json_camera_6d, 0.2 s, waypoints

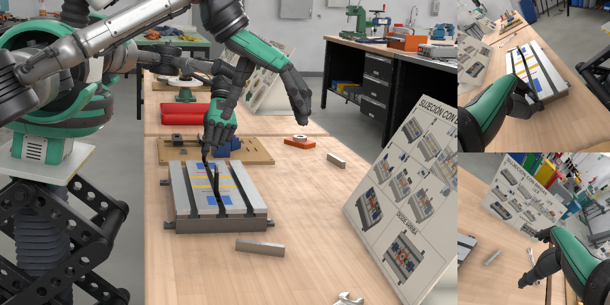R 55 -61 877, -4 96 28, 100 4 2, 96, tips 15 -12 123, 21 106 124, 4 106 125, -13 107 122, -28 104 102. L -59 -5 1389, -29 93 21, -18 -26 95, 0, tips 15 -37 124, 16 -57 125, 6 -45 63, -10 -43 56, -22 -41 51. Base. Camera 437, 4 -96 -27
{"right": {"position": [0.055, -0.061, 0.877], "rotation": [-0.006, -0.280, 0.960, 0.999, 0.036, 0.017], "gripper": 0.096, "thumb": [0.015, -0.012, 0.123], "index": [0.021, 0.106, 0.124], "middle": [0.004, 0.106, 0.125], "ring": [-0.013, 0.107, 0.122], "little": [-0.028, 0.104, 0.102]}, "left": {"position": [-0.059, -0.005, 1.389], "rotation": [-0.941, -0.237, -0.241, -0.176, -0.265, 0.948], "gripper": 0.000, "thumb": [0.015, -0.037, 0.124], "index": [0.016, -0.057, 0.125], "middle": [0.006, -0.045, 0.063], "ring": [-0.010, -0.043, 0.056], "little": [-0.022, -0.041, 0.051]}, "base": [0.000, 0.000, 0.000]}

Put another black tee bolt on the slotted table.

{"right": {"position": [0.055, -0.061, 0.877], "rotation": [-0.006, -0.280, 0.960, 0.999, 0.036, 0.017], "gripper": 0.096, "thumb": [0.015, -0.012, 0.123], "index": [0.021, 0.106, 0.124], "middle": [0.004, 0.106, 0.125], "ring": [-0.013, 0.107, 0.122], "little": [-0.028, 0.104, 0.102]}, "left": {"position": [-0.058, -0.004, 1.384], "rotation": [-0.941, -0.237, -0.241, -0.176, -0.264, 0.948], "gripper": 0.000, "thumb": [0.017, -0.049, 0.121], "index": [0.018, -0.046, 0.121], "middle": [0.006, -0.045, 0.063], "ring": [-0.010, -0.043, 0.056], "little": [-0.021, -0.041, 0.051]}, "base": [0.000, 0.000, 0.000]}
